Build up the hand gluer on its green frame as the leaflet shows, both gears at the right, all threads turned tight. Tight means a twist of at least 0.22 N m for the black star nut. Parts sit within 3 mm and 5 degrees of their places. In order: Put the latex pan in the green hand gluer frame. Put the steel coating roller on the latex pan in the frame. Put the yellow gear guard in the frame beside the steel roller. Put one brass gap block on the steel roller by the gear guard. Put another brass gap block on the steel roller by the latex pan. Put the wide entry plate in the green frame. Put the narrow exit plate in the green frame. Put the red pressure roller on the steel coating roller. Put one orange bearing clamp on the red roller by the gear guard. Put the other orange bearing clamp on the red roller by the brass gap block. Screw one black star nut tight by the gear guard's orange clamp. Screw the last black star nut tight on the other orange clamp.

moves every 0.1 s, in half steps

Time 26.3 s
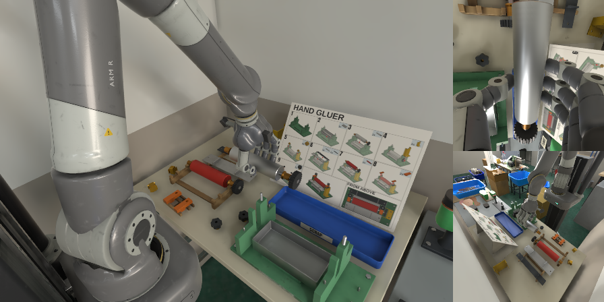C533 R512622420515597521566474571041t500467675i530532678m500532678r470532678e455486353

R555472414490502501500
R548472410489502502500
R539474406488502504500
R529476402486502508500
R523476401487502509500
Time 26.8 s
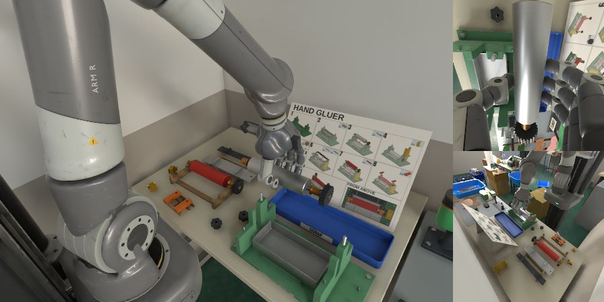C533 R524616394512599511567484572041t500467675i530532678m500532678r470532678e455484343

R521482400489502510500
R515490398488502511500
R509506408488502511500
R506522423491502511500
R501534446495502508500
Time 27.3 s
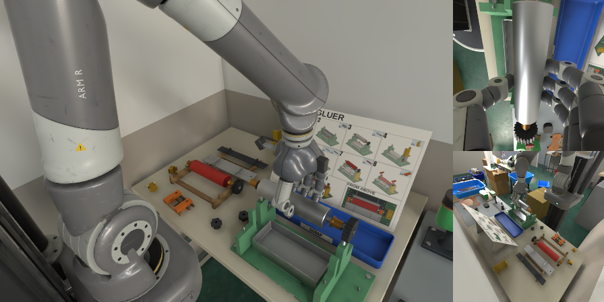C533 R528617369503600502569496572041t500467675i530532678m500532678r470532678e456484339

R499540471496500507500
R498532489
R499520497
R498508499e505506518
Re500502512
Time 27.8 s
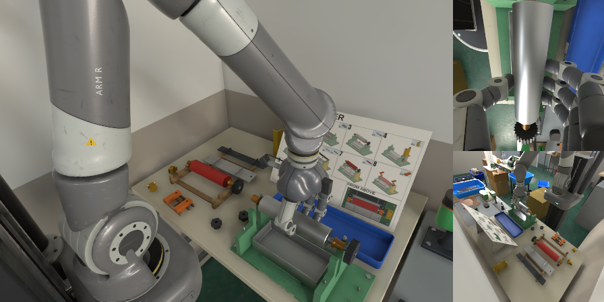C533 R528626364500600501570500572041t500467675i530532678m500532678r470532678e462486346

hold
hold
hold
hold
R500504500
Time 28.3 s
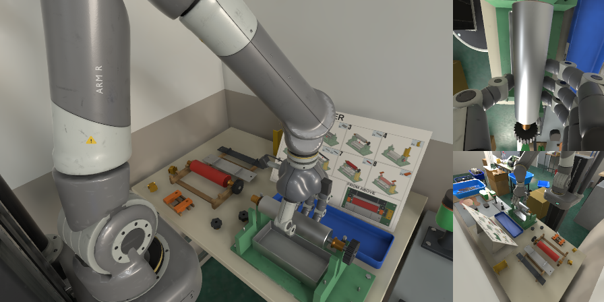C533 R528626365500600500569500572041t500467675i530532678m500532678r470532678e462485346

R499514497498502499500
R499526497
R499534497
R501540498
R500540500
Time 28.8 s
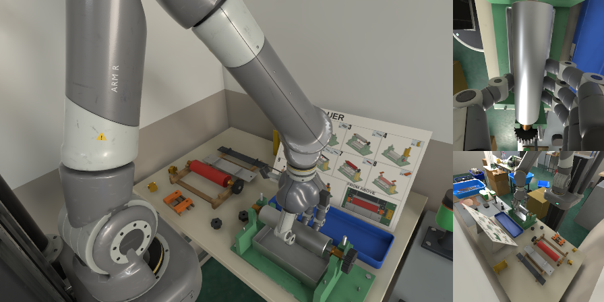C533 R528634364500600499570500571041t500467675i530531678m500532678r470532678e468488353

R500538500
R500536500
R500530500
R500524500
R498518499
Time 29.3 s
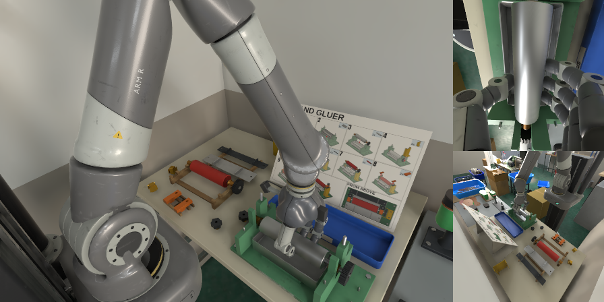C533 R528646364500600499570500572041t500467675i530531678m500532678r470532678e476493358

R498514499
R500510500
R500506500
R500502500
hold
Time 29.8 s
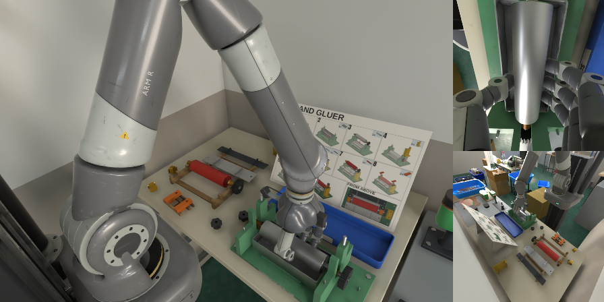C533 R528650364500600500570500572041t500467675i530531678m500532678r470532678e479495360

hold
R500494500500500500500
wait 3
R500500500t500516496i500491498m500491498r500491498
Rt500503500i500498500m500498500r500498500
R501500498t500499500i500501500m500501500r500501500
Rt500498500i500503500m500503500r500503500
Rt500497500i500504500m500504500r500504500
R498502499
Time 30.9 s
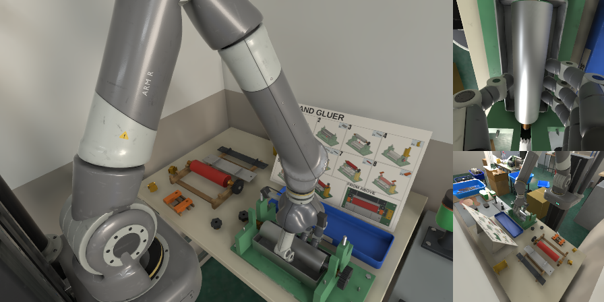C533 R528650364500600500570500572048t500464676i530535678m500535678r470535678e479495359

hold
Rt500498500
hold
Rt500497500
R500498500i500502500
R500492500t500497500m500502500
R500480500i500501500m500501500
R500466500
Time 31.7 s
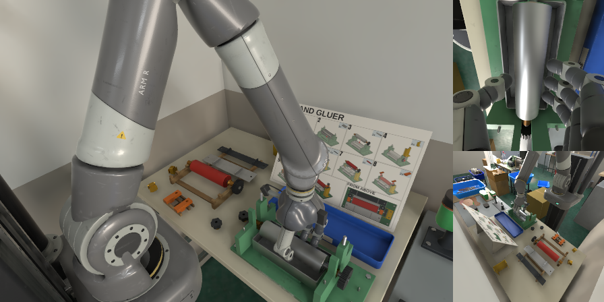C533 R528647364500600500570500572052t500461675i530537678m500537678r470536678e478494359

R500462500
R500472500
R500484500
R500492500
hold
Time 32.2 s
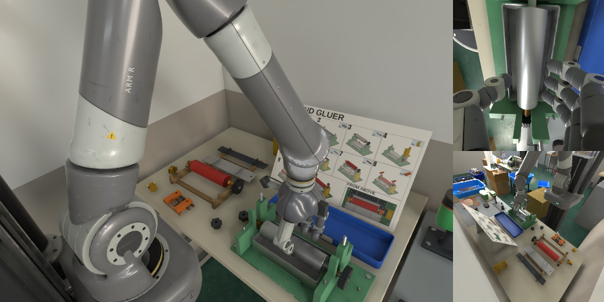C533 R528641364500600500570500572052t500461675i530537678m500537678r470536678e472491355

R500500500
hold
Rt500498501i500503501m500502500r500503501
Rt500487504i500519503m500512503r500519503
Rt500469505i500552499m500531504r500548501
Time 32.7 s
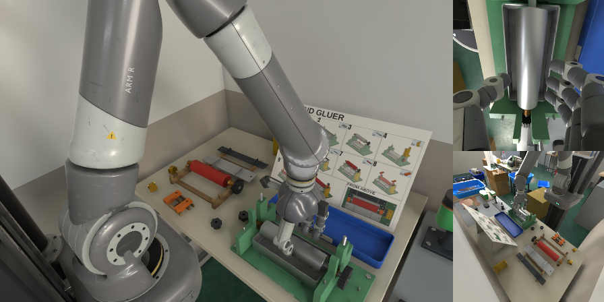C533 R528641364500600500570500572065t500455678i530548681m500544680r470547681e472491356

Rt500457502i500570487m500543501r500566489
Rt500456496i500564478m500540497r500559483
Rt500472495i500534483m500526495r500537483
Ri500515490m500512497r500517489
Rt500494498i500509493r500511491
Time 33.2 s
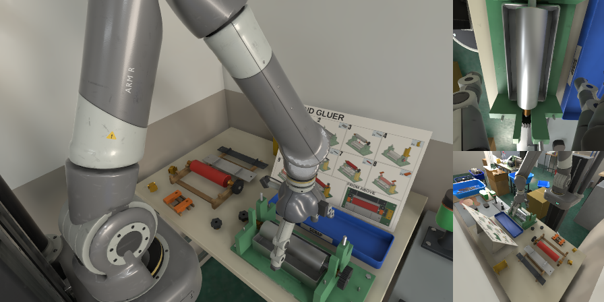C533 R528641364500600500570500572152t500410677i530619662m500590678r470616664e472491356

Rt500497499i500506495r500509492
R500496500t500505499i500504496m500493500
R498484503t500512500m500488500
R495470511m500489500
R490460522t500510499m500489499
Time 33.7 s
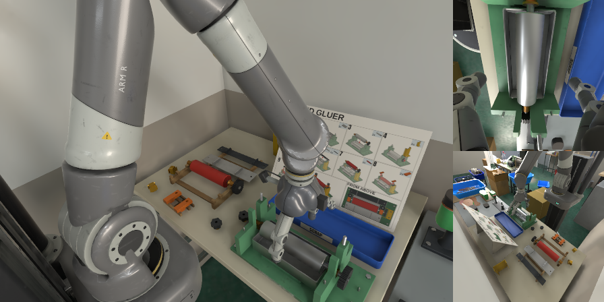C533 R527636366500600500570500572136t500419676i530624657m500578678r470624657e470489354

R483456541t500508500i500501500m500489500
R475456565t500507500m500489500
R466462583t500506500m500488500
R461472594t500507500m500488500
R461478598500498500500t500507499m500488500
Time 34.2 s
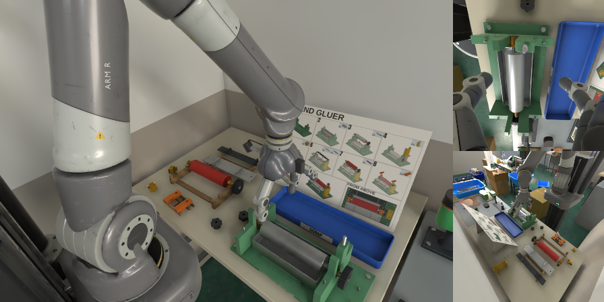C533 R520627384501600500570500571111t500428676i530625657m500562678r470624657e460486352

R461484598504490498500t500508499m500488500
R459490597506484494500t500508500m500488500
R461492594511476490500t500509500m500488500
R467492593515470488500t500509500m500488500
R475492588516468486500t500510500m500488500
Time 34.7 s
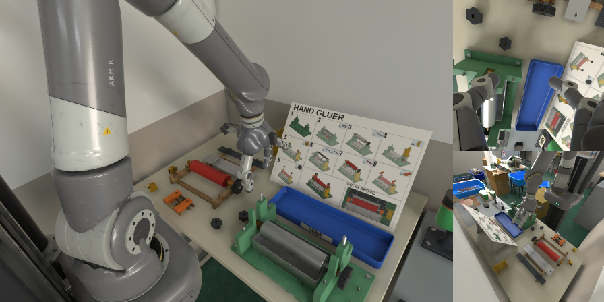C533 R509624413508599508553489584078t500441676i530625657m500543678r470624657e455486355

R482492584516468486500t500510500m500488500
R488494582516468486500t500510500m500488500
R492494583515468488500t500511500m500488500
R498492584513468487500t500512500m500488500
R507492585511466486500t500512500m500489500
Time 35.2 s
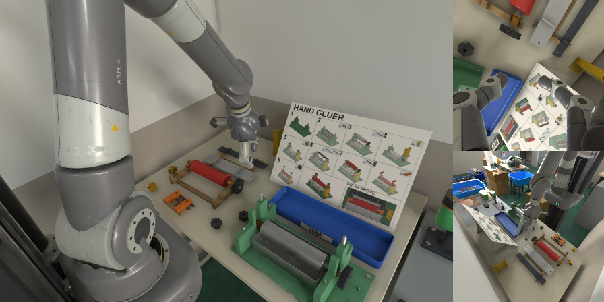C533 R507622437515596523523473594046t500455676i530625657m500525678r470624657e455488360

R512494586509466487500t500512500m500494500
R518494587505466489500t500512500m500496500e515520543
R524492589502464489500t500513500m500498500
R530492588496464491500t500513500
R537492583492466490500t500506499m500497499
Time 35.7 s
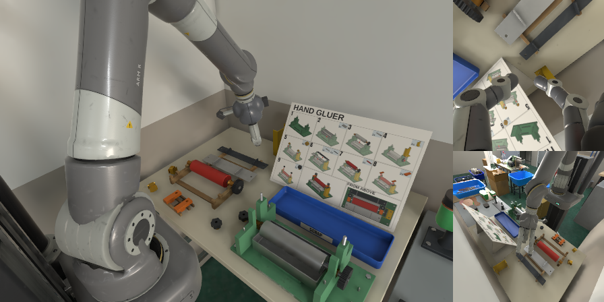C533 R513620461516595528488473596023t500473676i530625657m500519678r470624657e460494372

R538494581489468491500t500508497i500498502m500487495r500498502
R540494582487468491500t500505500i500499500m500500499r500501500
R543494582484468492500t500507498i500498501m500492497r500498502
R543496582484470492500t500499501i500501499m500507502r500501500
R541500581485472493500t500501500i500503497m500500501r500499500
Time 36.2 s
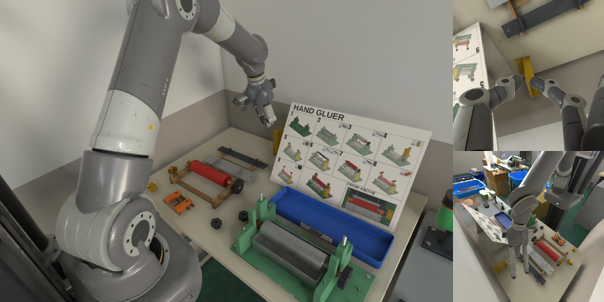C533 R524619484515597518458490590012t500479675i530620661m500514676r470624658e469508390

R538502574485474493500t500500501m500506502r500501499
R539504570487476494500i500505496r500501499
R533510564489478495500m500503501
R531516555490482496500m500502501
R522520540495486497500i500501499
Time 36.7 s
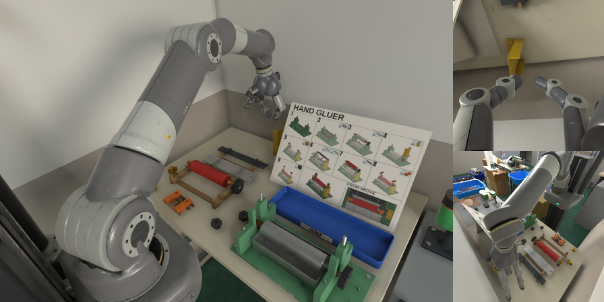C533 R533621499516598510441502581016t500479675i530625657m500518678r470625657e477532407

R514522526498490496500
R506512513499494497500
hold
R502498501
hold
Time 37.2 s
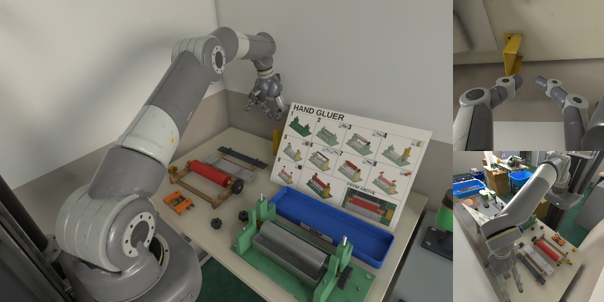C533 R535624503517598509437504578016t500479676i530625657m500519678r470625657e479539410

hold
R506504494
R512508489
R523512479
R534518469501498498500
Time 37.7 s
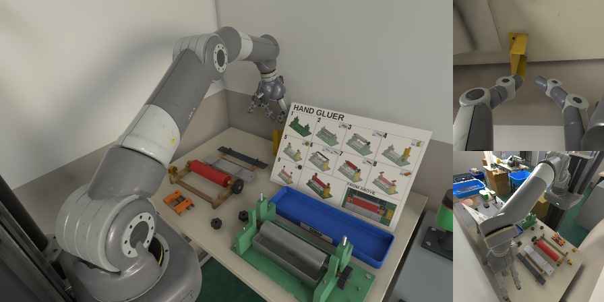C533 R538626499517598509437504578016t500479675i530625657m500519678r470625657e480538409

R534524469
R528528475
R519530486
R506532494
R501526498
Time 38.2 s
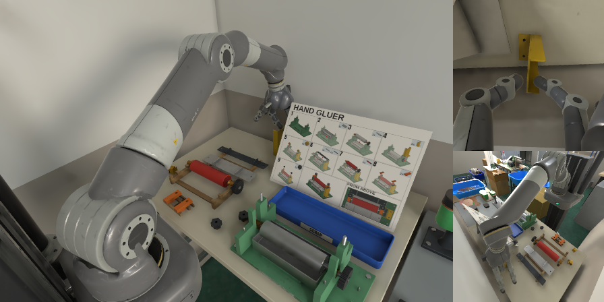C533 R543634495517598509436504577016t500479676i530625657m500519678r470625657e483538407

R500520500
R500512500
hold
hold
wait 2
Rt500504500m500495500
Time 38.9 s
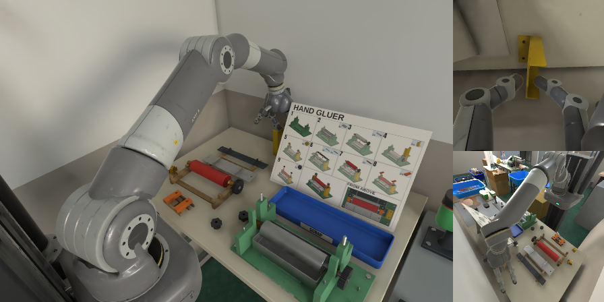C533 R543637495518598510436504577016t500479676i530625657m500519678r470625657e484539407

hold
Rt500504500m500495500
Rt500504500m500495500
Rt500504500m500495500
Rt500504501m500495500
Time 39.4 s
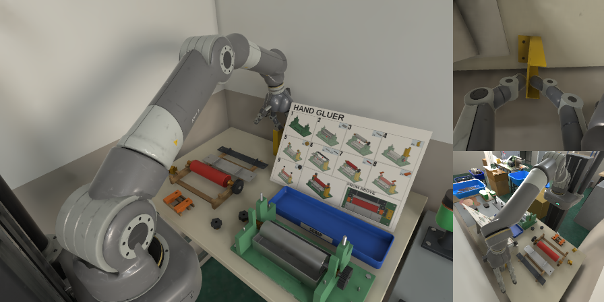C533 R543636495518598510436504577002t500485676i530625657m500511678r470625657e484539407

Rt500504501m500495500
Rt500502499m500496498
Rt500511494i500496503m500482490r500496504
Rt500520489i500493506m500469481r500493506
R500498500t500524487i500493506m500464477r500493506
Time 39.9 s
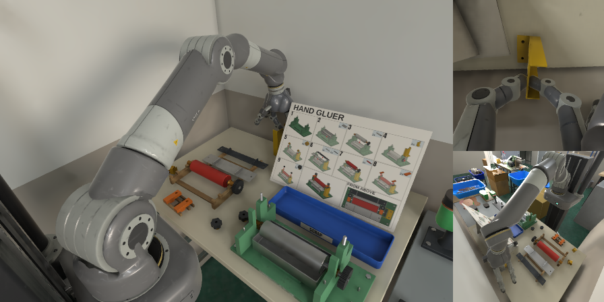C533 R543637495517598510436504577000t500488675i530620661m500508677r470620661e484539407

R499492502i500492506r500492506
R496486502i500492506r500492506
R492484505i500492506r500492506
R490482508i500492505r500492505
R484482514i500492505r500492505
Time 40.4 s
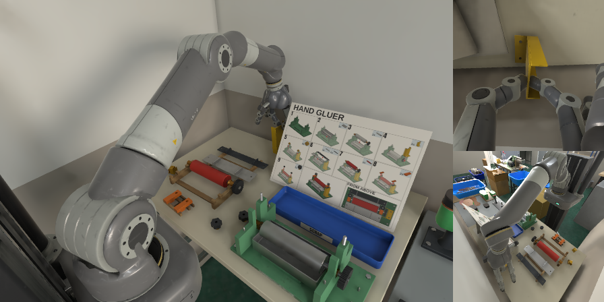C533 R542633497518598510436504577000t500488675i530608670m500508677r470608669e483538407

R478480517i500493504r500492505
R472478518i500492504r500492505
R471476519r500493504
R470476521i500494503
R472478518i500495502
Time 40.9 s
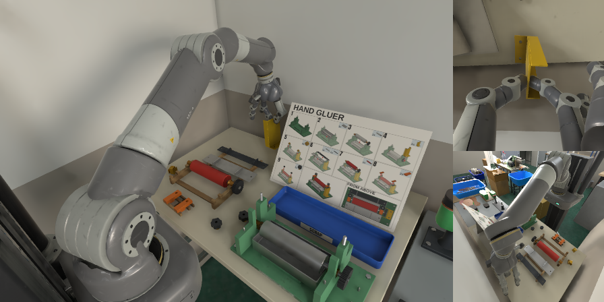C533 R534627502518598510437504577000t500488675i530598675m500508677r470599675e479538409

R480484513
R487490509
hold
R500498500
hold
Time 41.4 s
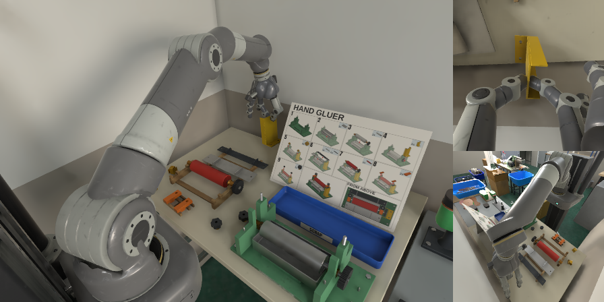C533 R532626504518598510437504577000t500488675i530595676m500508677r470599675e477538410

hold
R498488496502498501500
R493476493
R487468487502500501500
R477468483502500501500
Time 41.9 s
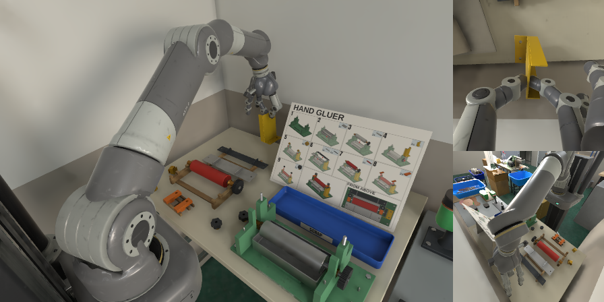C533 R529621502517598511436502577000t500488675i530595676m500508677r470599675e476533408

R461472468504498500500e469428466
R445474453507498500500e458408450
R432476440509498501500e458404435
R426480434511496502500e460410429
R425482431510496504500
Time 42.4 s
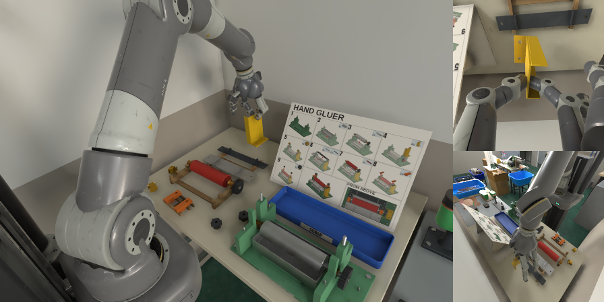C533 R513615488516597520434495575000t500488675i530595676m500507677r470598675e466510393

R425480428510498504500
R447480419508498503500
R478480408505496503500
R517482406502498501500
R544484409501498498500
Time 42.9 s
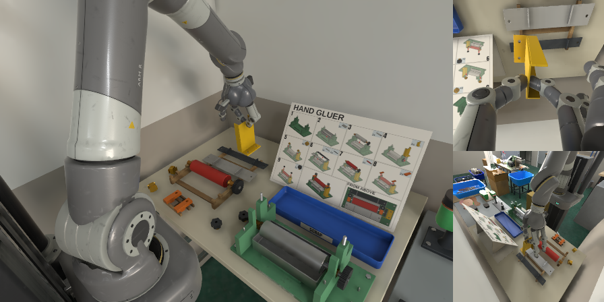C533 R506609464515595527432490573000t500488675i530595676m500508677r470598675e460493371

R558486413499498497500
R562486414498500496500
R560486413495500497500
R558486413495500497500
R554486411494500494500
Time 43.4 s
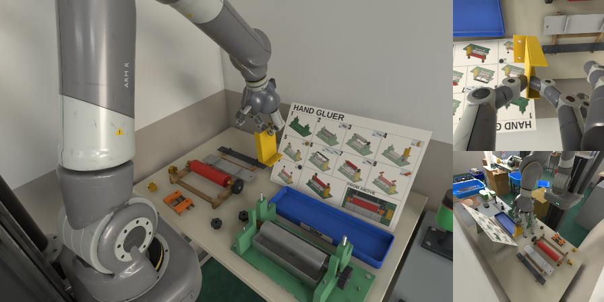C533 R521606443518595526431493572000t500488675i530595676m500508677r470598675e461488356

R553488410494500494500
R550488411493500496500
R549486408492500497500
R546486406492500497500
R543486406491500499500
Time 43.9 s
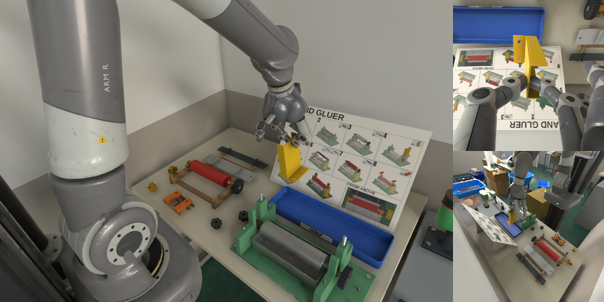C533 R536602415521596521430500572000t500488675i530595676m500508677r470598675e458485345

R541488405491500499500
R540488404491500499500
R536488402493500500500
R534486403494500501500
R532486402494500501500
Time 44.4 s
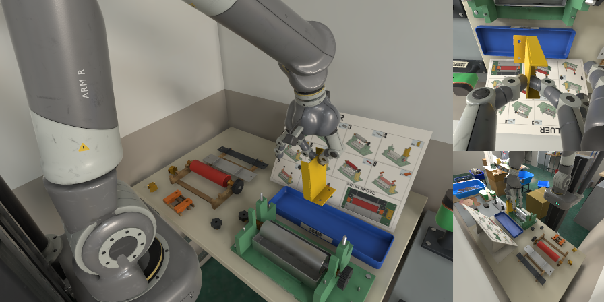C533 R546599388521597515430504571000t500488675i530595676m500508677r470598675e456483338

R530488401494498501500
R527488398495498504500
R525486397497500505500
R522486398497500505500
R522486398500498504500
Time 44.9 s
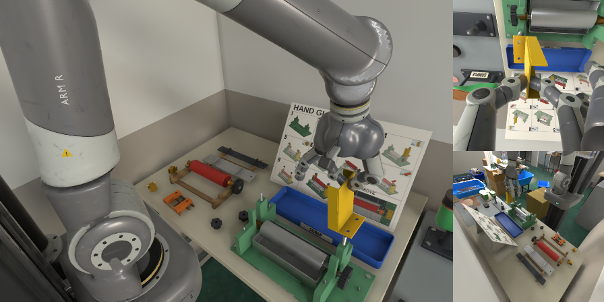C533 R552596360517598513428503570000t500488675i530595676m500508677r470598675e455483333

R521492397501498506500
R519506400500498507500
R513538423500498507500
R507572452503498507500
R501588477
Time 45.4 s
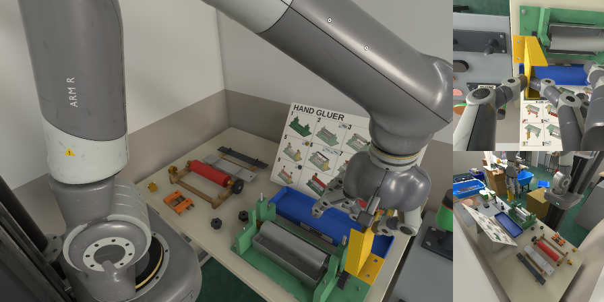C533 R556606339510598516427497568000t500488675i530595676m500508677r470598675e464484333

R498586492501500503500
R497570498e545514519
R499554502
R499536502
R498524499
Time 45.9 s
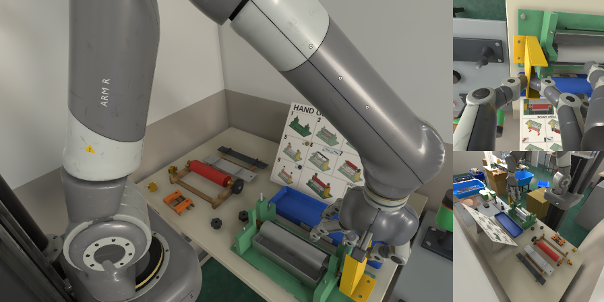C533 R556622339509598516427496568000t500488675i530595676m500508677r470598675e475488337

R500510500
Rt500523487m500465479r500498500
hold
hold
R496506502502500501500t500523488r500498501
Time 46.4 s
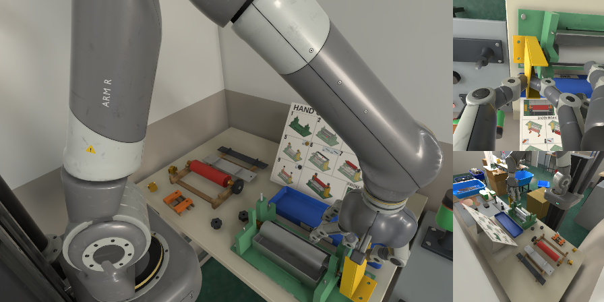C533 R556623339510598516427496568000t500488674i530595676m500508677r470596675e476488337

R494512506503498502500
R493518507505498503500
R493520507e515506491
R493520503502498501500e515504488
R496518500e514506492
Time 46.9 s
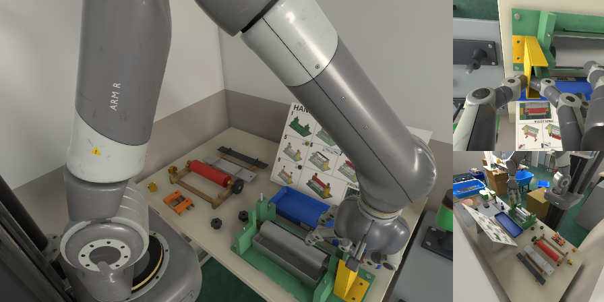C533 R554628340507598519426492567000t500488674i530595676m500508677r470594676e480490336

R500516500e512506493
R500512500e510504492
R500506500e505502496
hold
hold
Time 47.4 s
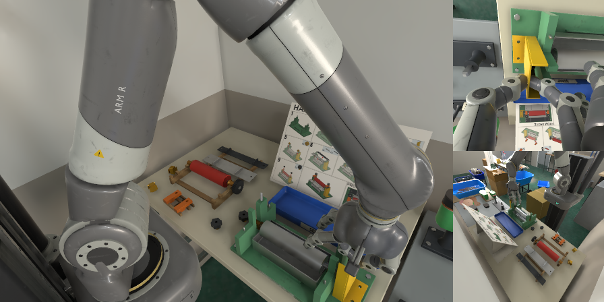C533 R554630341507598519426492567000t500488674i530595676m500508677r470594676e482491335

hold
hold
R498502499501502503500
R498504499
R501508498e509504489
R500510500e509504487
